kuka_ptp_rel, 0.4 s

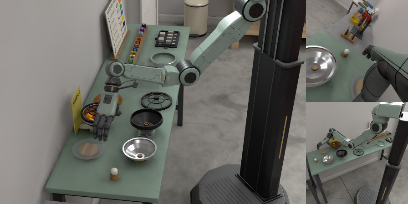R joints 12 39 70 31 -87 -54, 756 -27 137, 0 0 -100, 69 72 0, 115, tips 19 -44 126, 27 155 126, 5 156 127, -16 157 123. Torso joints 696. Base. Camera 1364 1588 1404, -38 -75 -55, -89 45 -1

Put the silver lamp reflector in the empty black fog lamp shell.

PTP_REL {A1 0.00, A2 0.01, A3 0.39, A4 0.00, A5 -0.34, A6 0.20}
SET_torso({t1 -23.1})
